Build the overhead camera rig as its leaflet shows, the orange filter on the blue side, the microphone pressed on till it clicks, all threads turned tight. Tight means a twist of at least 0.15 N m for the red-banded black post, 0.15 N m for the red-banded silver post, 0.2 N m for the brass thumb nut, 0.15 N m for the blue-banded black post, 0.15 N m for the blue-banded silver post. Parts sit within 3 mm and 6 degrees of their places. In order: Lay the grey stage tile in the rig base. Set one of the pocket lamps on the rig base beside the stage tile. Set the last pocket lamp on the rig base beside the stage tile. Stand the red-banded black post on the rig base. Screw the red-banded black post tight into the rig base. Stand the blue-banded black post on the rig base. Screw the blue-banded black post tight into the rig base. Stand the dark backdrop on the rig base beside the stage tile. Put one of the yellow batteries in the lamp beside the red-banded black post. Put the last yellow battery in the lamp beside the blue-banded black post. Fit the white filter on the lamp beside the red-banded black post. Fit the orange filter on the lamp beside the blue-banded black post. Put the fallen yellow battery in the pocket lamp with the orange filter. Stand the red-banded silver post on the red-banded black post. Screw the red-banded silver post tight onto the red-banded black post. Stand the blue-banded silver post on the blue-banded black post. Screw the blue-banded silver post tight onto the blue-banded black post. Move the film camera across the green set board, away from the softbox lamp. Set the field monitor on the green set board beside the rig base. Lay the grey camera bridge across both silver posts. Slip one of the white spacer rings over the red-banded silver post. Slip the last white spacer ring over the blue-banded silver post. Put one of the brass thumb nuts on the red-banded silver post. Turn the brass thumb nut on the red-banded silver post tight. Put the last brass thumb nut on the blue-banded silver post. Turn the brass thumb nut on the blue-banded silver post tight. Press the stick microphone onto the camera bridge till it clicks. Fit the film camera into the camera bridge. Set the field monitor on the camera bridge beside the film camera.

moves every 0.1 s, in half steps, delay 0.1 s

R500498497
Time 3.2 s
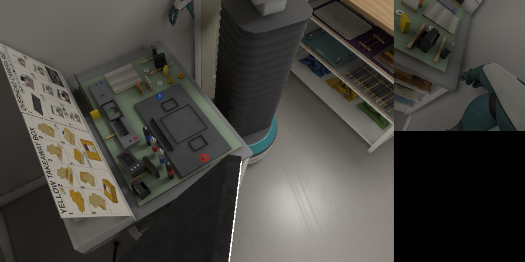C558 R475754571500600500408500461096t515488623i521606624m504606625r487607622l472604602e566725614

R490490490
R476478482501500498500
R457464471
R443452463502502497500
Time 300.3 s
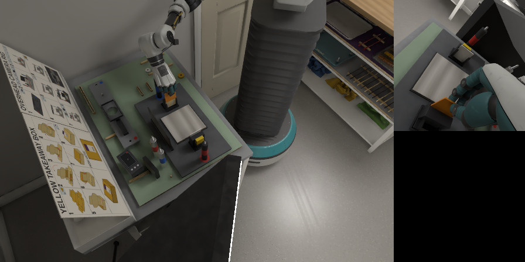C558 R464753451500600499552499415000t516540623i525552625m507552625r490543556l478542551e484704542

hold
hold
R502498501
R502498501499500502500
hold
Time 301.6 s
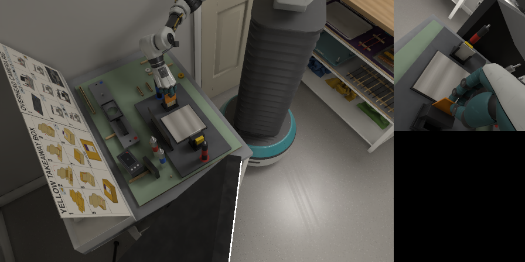C558 R464756451499600498552499415000t516540623i525552625m507552625r490543556l478542551e485705542

R503508500
R503508500
R503510500
R502508501
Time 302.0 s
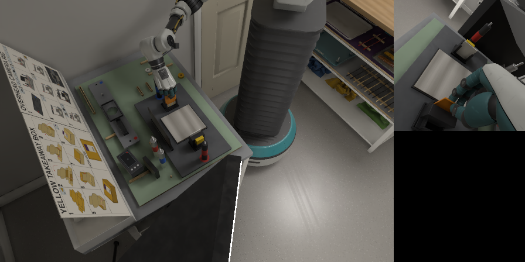C558 R464758451499600498552499415000t516540623i525552625m507552625r490543556l478542551e486706542

R502508501
R502508501
R503508500
R503508500
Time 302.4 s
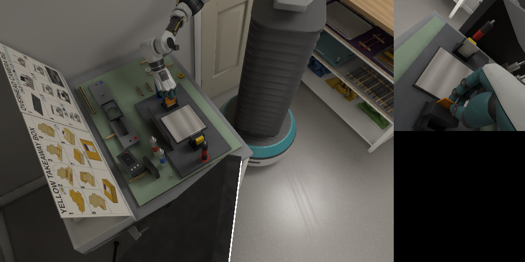C558 R464761451499600499552499415000t516540623i525552625m507552625r490543556l478542551e487708541

R504508501
R503510502
R502510501
R502508501
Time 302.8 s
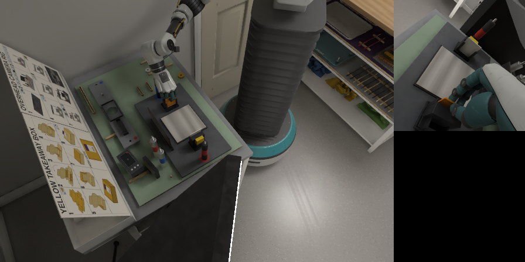C558 R464763451499600498552499415000t516540623i525552625m507552625r490543556l478542551e488709540

hold
hold
hold
Rt502514495i497493497m498492496
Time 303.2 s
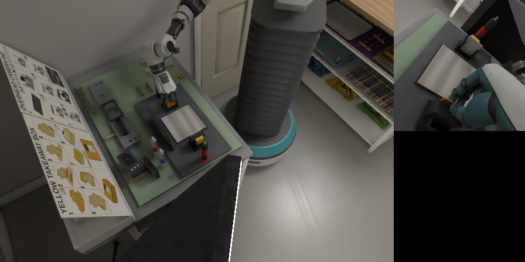C558 R464764451499600498552499415000t516540623i525552625m507552625r490543556l478542551e489709540

Rt501505499i499498499m499497499
Rt500499500i500501500m501501500
Rt500497500i501503500m501503500
Rt500496500i501505500m501505500
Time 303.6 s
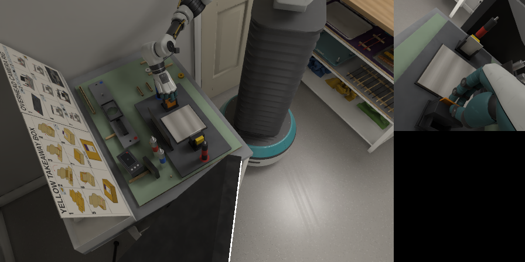C558 R464764451499600499552499415001t516538624i525553626m507554626r490543556l478542551e489709540

Rt500494500i500507500m500508500r500498504l500499501
Rt500497500i499505500m499505500l500498505
Rt500499500r500498507l500499504
hold
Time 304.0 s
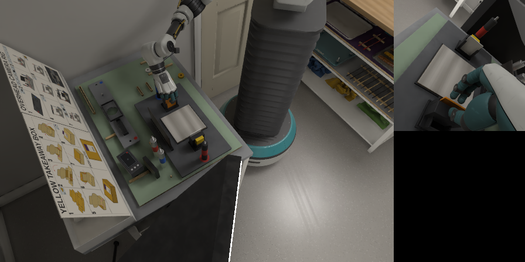C558 R464764451499600499552499415013t515533624i525560625m507561626r490541559l478540554e489709540

Rr500500504l500500502
Rr500500502
Rr500500502l500500502
Rr500500502
Rl501500502
R503484500t499488501i499513500m500512500l501499502
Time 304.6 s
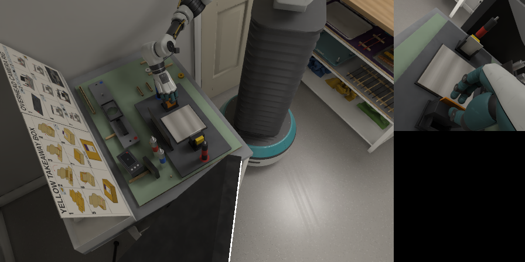C558 R464764451499600499552499415012t516533624i524560625m506561626r490540566l478540558e489709540

R503460500t499476501i499525500m500524500
R502438504500506500500t500466500i500533500m500533500
R506426509502516501500t500466498i500530499m500533499
R514438515503526500500m500522499
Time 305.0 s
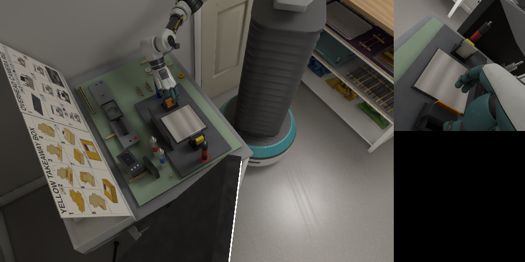C558 R464756451499600499550499413071t515504625i524591626m506590626r490540566l479539559e486706542

R519466519504534501500i500509498
R520492520506538499500i500504499
R519500519506540499500
R517500518504540498500
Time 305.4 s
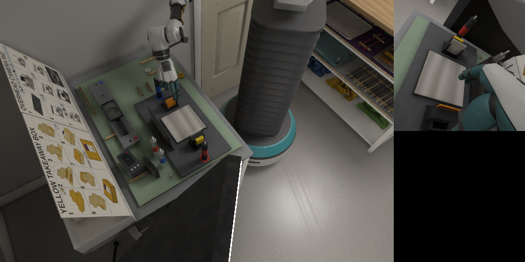C558 R467751455499600502528502404096t515488623i524605624m506606625r490540566l479539559e481699552

R517502518504540501500
R519502519504540501500
R519502519506542499500
R517502520506542499500
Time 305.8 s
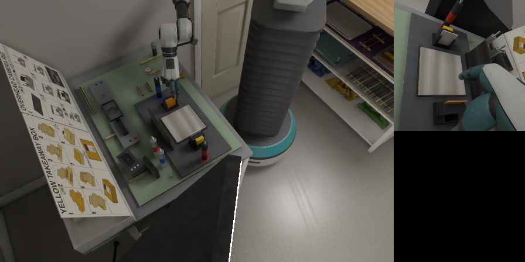C558 R470751459500600505501505400096t515488623i524606624m506606625r490540566l479539559e481696559

R519502519506540499500
R519502519506540499500
R517502518504540498500
R517504520504540498500
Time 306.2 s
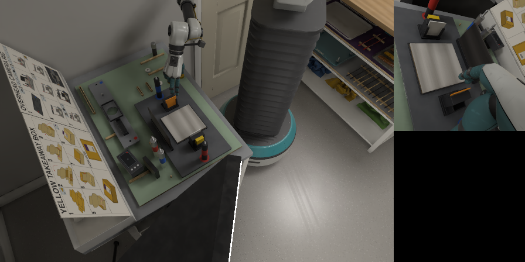C558 R474752463503600508473509404096t515488623i524606624m506606625r490540566l479539559e483698563

R517502520504540498500
R519502519506540499500
R517502518506538499500
R517502518504540498500
